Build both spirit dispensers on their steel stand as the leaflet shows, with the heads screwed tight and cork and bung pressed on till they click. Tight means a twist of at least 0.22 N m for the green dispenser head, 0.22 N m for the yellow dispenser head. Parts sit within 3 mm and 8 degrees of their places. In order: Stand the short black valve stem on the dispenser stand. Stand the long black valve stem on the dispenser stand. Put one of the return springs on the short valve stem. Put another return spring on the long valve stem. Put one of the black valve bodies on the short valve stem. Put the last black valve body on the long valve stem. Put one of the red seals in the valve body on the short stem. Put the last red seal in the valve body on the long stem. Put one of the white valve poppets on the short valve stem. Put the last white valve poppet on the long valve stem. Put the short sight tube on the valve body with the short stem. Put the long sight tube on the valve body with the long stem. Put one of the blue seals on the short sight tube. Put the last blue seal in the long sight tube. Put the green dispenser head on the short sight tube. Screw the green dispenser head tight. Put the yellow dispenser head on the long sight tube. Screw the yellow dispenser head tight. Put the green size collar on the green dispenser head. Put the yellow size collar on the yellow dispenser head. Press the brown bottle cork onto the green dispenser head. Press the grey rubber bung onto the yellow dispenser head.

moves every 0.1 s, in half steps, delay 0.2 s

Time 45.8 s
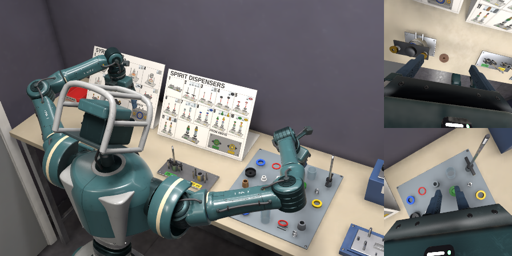C538 R582791559537587534567500426032e551733466 L410767632500600500585500447110e345724597

R576498485500524498500
R549498489498516498500
R524498494
hold
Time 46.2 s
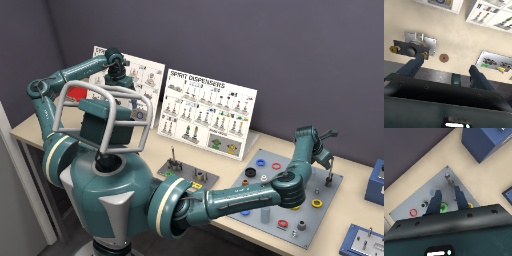C538 R602791555542587526552501414032e551733470 L410767632500600500585500447110e345724597

hold
hold
R507512505
R514524511
R518532514
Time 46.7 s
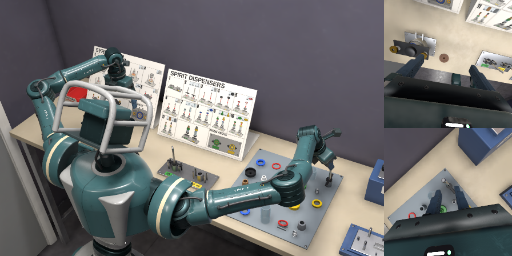C538 R603791554543587525551500414032e551733471 L410767632500600500585500447110e345724597

R518536514
R516532511
R513524507
R507512504
